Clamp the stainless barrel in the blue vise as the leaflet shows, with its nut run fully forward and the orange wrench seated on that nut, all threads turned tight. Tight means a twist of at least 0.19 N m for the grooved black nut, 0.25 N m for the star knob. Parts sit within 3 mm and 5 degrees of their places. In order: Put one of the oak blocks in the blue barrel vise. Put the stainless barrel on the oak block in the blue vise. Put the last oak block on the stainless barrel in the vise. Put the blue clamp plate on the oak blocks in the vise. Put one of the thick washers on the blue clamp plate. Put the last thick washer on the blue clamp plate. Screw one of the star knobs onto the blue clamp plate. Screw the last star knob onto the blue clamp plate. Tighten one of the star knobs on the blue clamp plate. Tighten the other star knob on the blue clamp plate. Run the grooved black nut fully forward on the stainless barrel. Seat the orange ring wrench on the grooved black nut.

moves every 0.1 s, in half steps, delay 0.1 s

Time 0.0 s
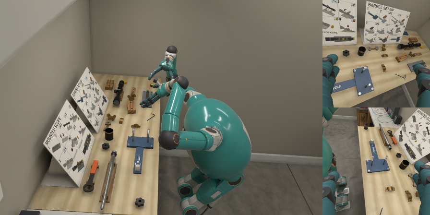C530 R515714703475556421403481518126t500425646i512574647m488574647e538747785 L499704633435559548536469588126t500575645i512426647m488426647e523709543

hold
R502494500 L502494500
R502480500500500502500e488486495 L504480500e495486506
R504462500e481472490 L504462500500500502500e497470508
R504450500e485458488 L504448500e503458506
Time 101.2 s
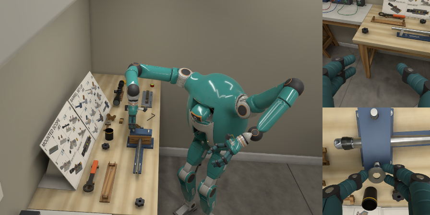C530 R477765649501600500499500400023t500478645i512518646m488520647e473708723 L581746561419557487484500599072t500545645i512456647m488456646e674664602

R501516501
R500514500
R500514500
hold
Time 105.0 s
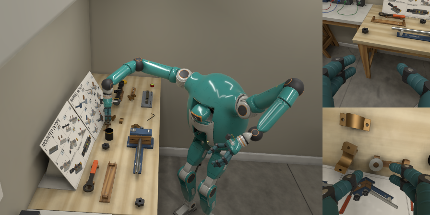C530 R433785695500600500517500401043t500470645i512530646m488530646e476713754 L581746561419557487484500599072t500545645i512456647m488456646e674664602

R500542500t500505499i500496499m500496499
R500520500t500501500i500499500m500499500
Rt500505499i500497499m500496499
Rt500499501i500500501m500500501
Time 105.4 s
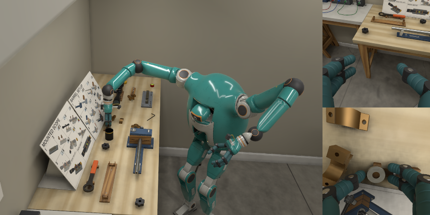C530 R433791695500600500517500401036t500474645i512527646m488527646e476714753 L581746561419557487484500599072t500545645i512456647m488456646e674664602

hold
Rt500502501i500498501m500497501
R500502500t500505500i500495500m500496500
R500504500501502499500i500495500m500495500
Rt500505500i500495500m500495500
Rt500503500i500496500
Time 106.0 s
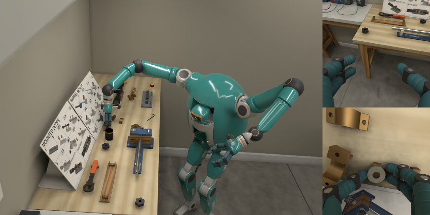C530 R433791694500600500517500401031t500476645i512524647m488525646e476714753 L581746561419557487484500599072t500545645i512456647m488456646e674664602

Rm500495500
Rt500504499i500497499m500497499
Rt500508497i500494498m500495498
Rt500509497i500493498m500495499
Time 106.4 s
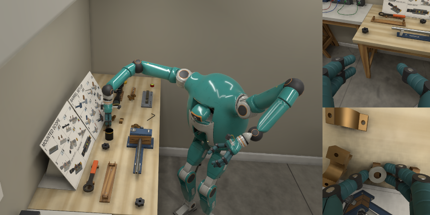C530 R433791694500600500516500401024t500480645i512521646m488522646e476714753 L581746561419557487484500599072t500545645i512456647m488456646e674664602

R499504501
Ri500493498m500495499
hold
R499502501
R499490501
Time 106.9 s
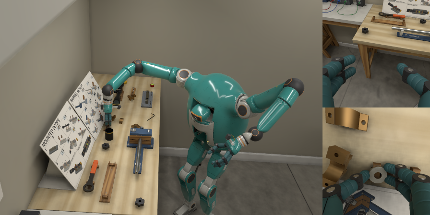C530 R433791694500600500516500401023t500481645i512521646m488521646e476714753 L581746561419557487484500599072t500545645i512456647m488456646e674664602

R499478501
R500462500
R501456499
R500470500t500506498m500496499
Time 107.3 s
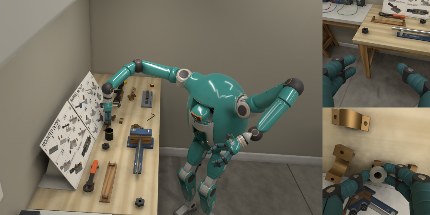C530 R433785695500600500516500401023t500481645i512521646m488521646e476712754 L581746561419557487484500599072t500545645i512456647m488456646e674664602

hold
hold
hold
R529472478500502500500
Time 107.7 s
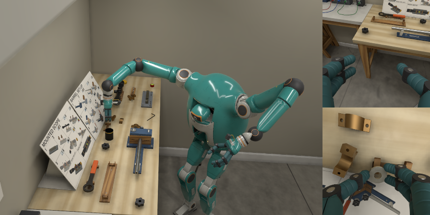C530 R433783695500600500516500401023t500481645i512521646m488521646e477711754 L581746561419557487484500599072t500545645i512456647m488456646e674664602

R557446456500504500500
R570438445500506500500
R573446445500506500500
R574450444500506500500
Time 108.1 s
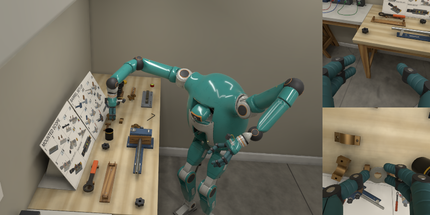C530 R445773685500600500513500401023t500481645i512521646m488521646e477708753 L581746561419557487484500599072t500545645i512456647m488456646e674664602

R576456443499506499500e494486472
R579462443499506499500e493486462
R580468441501508499500e491492458
R580476438501508499500e491494449
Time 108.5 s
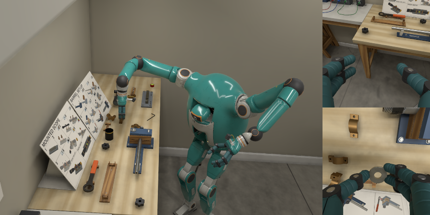C530 R462763673500600500508500400023t500481645i512521646m488521646e475705745 L581746561419557487484500599072t500545645i512456647m488456646e674664602

R583486438499506499500e491500444
R583494438499506499500e492504439
R583504438501508499500e492510434
R580508438500508500500e496508429
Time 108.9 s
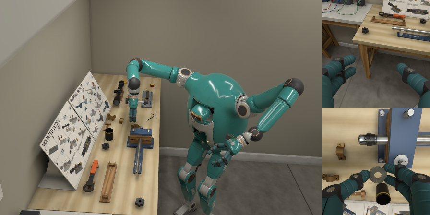C530 R480761659500600500503500400023t500481645i512521646m488521646e473706732 L581746561419557487484500599072t500545645i512456647m488456646e674664602

R573516445499506499500e501508431
R546510464499504499500
R520504486
R503502497
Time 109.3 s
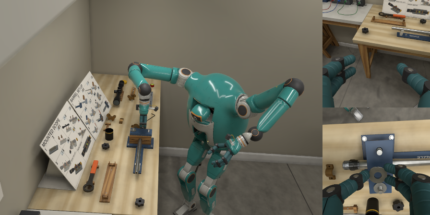C530 R492763650500600500499500400023t500481645i512521646m488521646e473707722 L581746561419557487484500599072t500545645i512456647m488456646e674664602

hold
hold
hold
R524504498
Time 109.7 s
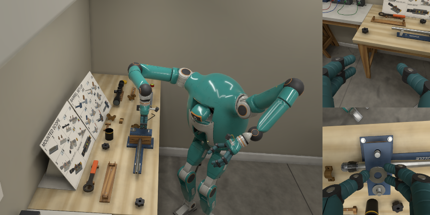C530 R492763649500600500499500400023t500481645i512521646m488521646e473707722 L581746561419557487484500599072t500545645i512456647m488456646e674664602

R545506499
R541510498
R523512500
R508514500
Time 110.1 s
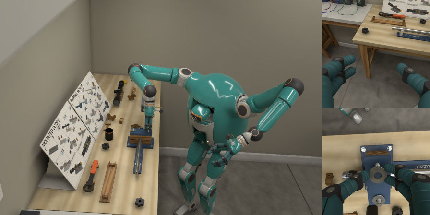C530 R500765649500600500499500400023t500481645i512521646m488521646e473708719 L581746561419557487484500599072t500545645i512456647m488456646e674664602

R501514499
R500514500
R500514500
R500510500
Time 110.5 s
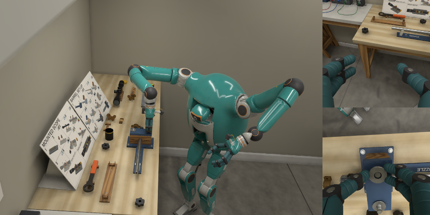C530 R500768649500600500499500400023t500481645i512521646m488521646e473709719 L581746561419557487484500599072t500545645i512456647m488456646e674664602

hold
hold
hold
R500498500t500503499i500497499m500498500
Rt500500501i500499500m500499500
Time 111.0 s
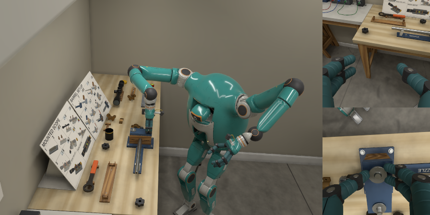C530 R500769649501600500499500400023t500481645i512521646m488521646e473710719 L581746561419557487484500599072t500545645i512456647m488456646e674664602

R500496500t500498500i500502500m500501500
R500494500t500497500i500503500m500503500
R500480500t500497499i500504500m500504500
R493464499500504500500t500491500i500508500m500509500
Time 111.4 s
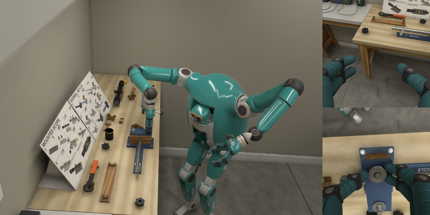C530 R500767649501600500499500400029t500477645i512523646m488524646e473709719 L581746561419557487484500599072t500545645i512456647m488456646e674664602

R460460489497526500500t500483500i500515500m500516500
R425468477493548499500m500513500
R404480473493556499500
R399490471496552499500
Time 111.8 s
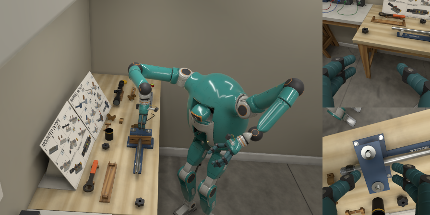C530 R489760646501600496475496403056t500463645i512536647m488537646e473706721 L581746561419557487484500599072t500545645i512456647m488456646e674664602

R399498469497548500500i500502500e501498484
R399506469497548500500
R399512469500548500500
R399522469501546499500
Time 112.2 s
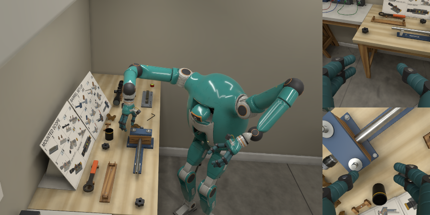C530 R464760638500600495438496422060t500461645i512538646m488538646e474708715 L581746561419557487484500599072t500545645i512456647m488456646e674664602

R402532469503546500500
R406542470503548500500
R422548474506546500500
R435554478507542499500
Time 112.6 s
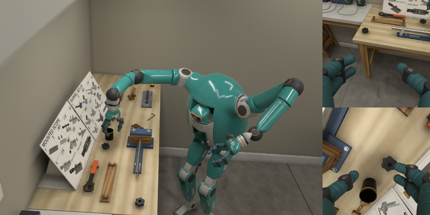C530 R445768633500600498415499448061t500461645i512538646m488538646e477713701 L581746561419557487484500599072t500545645i512456647m488456646e674664602

R452546484506532500500
R477524492501516501500
hold
R500500500
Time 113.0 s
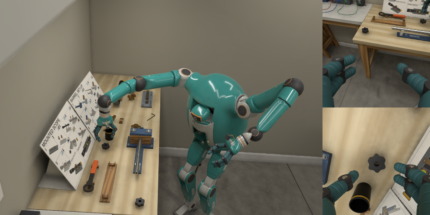C530 R438774631500600500408500461061t500461645i512538646m488538646e481716692 L581746561419557487484500599072t500545645i512456647m488456646e674664602

hold
R501520499t500502500i500499500m500499500
R500556500501498501500t500506500i500496500m500496500
R500576500t500502500i500499500m500499500
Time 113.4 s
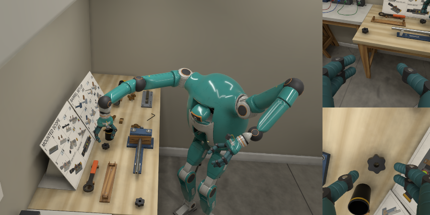C530 R438780631500600500408500460058t500462645i512538647m488538646e481719692 L581746561419557487484500599072t500545645i512456647m488456646e674664602

R500564500t500505500i500495500m500495500e506528494
R500538500t500499500i500499500m500500501e504514496
R500516500
Ri500501500m500501500
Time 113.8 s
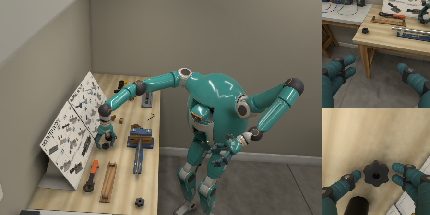C530 R438789631500600500408500460054t500464645i512535647m488536647e482724691 L581746561419557487484500599072t500545645i512456647m488456646e674664602

R500500500
hold
Rt500505500i500495500m500495500
hold
Ri500495500m500495500
Rt500505500i500495500m500495500
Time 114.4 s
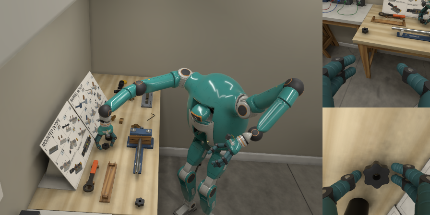C530 R438789631499600500408500460047t500467645i512532647m488532647e481724691 L581746561419557487484500599072t500545645i512456647m488456646e674664602

Ri500495500m500495500
Rt500505500i500495500m500495500
Rt500500501i500499500m500499500
Rt500508498i500494499m500494499
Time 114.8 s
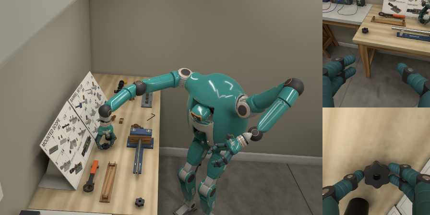C530 R438789631499600500408500460042t500469646i512528647m488529647e481724691 L581746561419557487484500599072t500545645i512456647m488456646e674664602

Rt500518495i500488497m500487497
Rt500525491i500482495m500482495
R500494500i500482494m500482494
R500482500t500519494i500484496m500484496
R500468500t500516495i500486496m500485496
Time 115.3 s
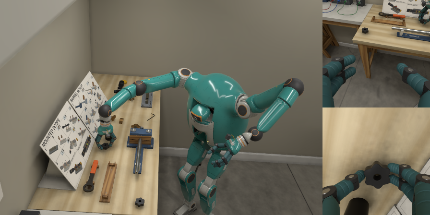C530 R438788631499600500408500460038t500473645i512527646m488528647e481723692 L581746561419557487484500599072t500545645i512456647m488456646e674664602

R500460500
R500462500
R501478499
R500494500
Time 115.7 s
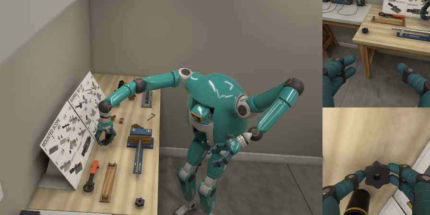C530 R438781631499600500408499460038t500472645i512527647m488528647e481720692 L581746561419557487484500599072t500545645i512456647m488456646e674664602

hold
hold
R517466508497472500500
R534434517496444499500
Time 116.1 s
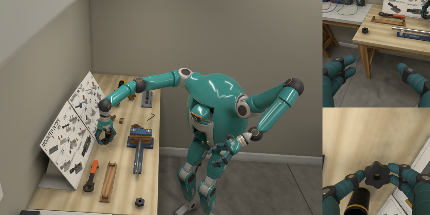C530 R438781631499600500408500460038t500472645i512527647m488528647e481719692 L581746561419557487484500599072t500545645i512456647m488456646e674664602

R541426524496436499500t500518495i500485496m500484496e478456562
R548440525497434500500t500520493i500483495m500482495
R554452528497434500500t500523492i500482494m500481494
R557464528497436500500t500524491i500481494m500480494
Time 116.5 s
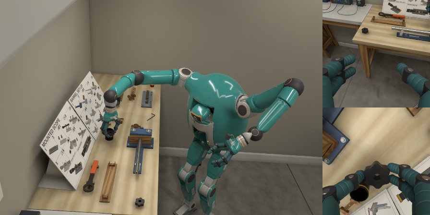C530 R448766636500600497439498420038t500472645i512527646m488528647e475711708 L581746561419557487484500599072t500545645i512456647m488456646e674664602

R557472530500434500500
R557480530501434501500t500521493i500483496m500482495
R554488528501436501500t500519494i500485496m500484496e496486535
R551492525501436501500t500517495i500487497m500486496
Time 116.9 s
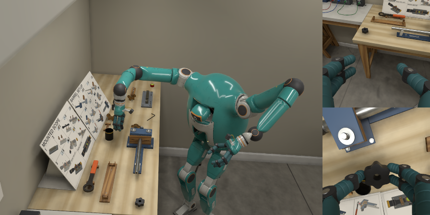C530 R461761642500600497485497401038t500472645i512527646m488528647e474708718 L581746561419557487484500599072t500545645i512456647m488456646e674664602

R544494521501438501500
R534498517501444501500
R521500510501464501500
R510500504501484501500
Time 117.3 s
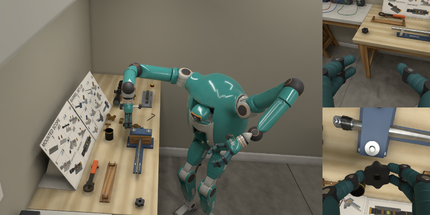C530 R470760646499600498528498404038t500472645i512527647m488528647e473707722 L581746561419557487484500599072t500545645i512456647m488456646e674664602

R503500500501496499500
hold
R500500500
hold
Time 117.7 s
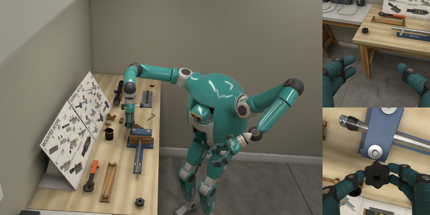C530 R470760646500600499531499405038t500472645i512527647m488528647e473707722 L581746561419557487484500599072t500545645i512456647m488456646e674664602

hold
R520502508
R541504515501500501500
R538506515
R524508510
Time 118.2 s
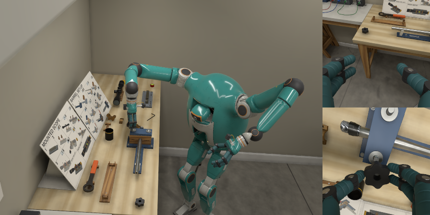C530 R476761648499600499531500405038t500472645i512527647m488528647e473707724 L581746561419557487484500599072t500545645i512456647m488456646e674664602

R510512504500500500500
R503512500
R500512500
R500512500500508500500
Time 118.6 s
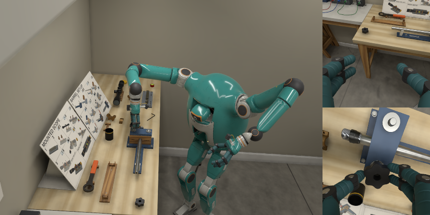C530 R478763649499600499531500405038t500472645i512527647m488528647e473708724 L581746561419557487484500599072t500545645i512456647m488456646e674664602

R500508500500544500500e500498500
R501504499500582500500e501492496
R501502499500600500500m500485496
R501502499500604500500t500518495i500485496m500484496
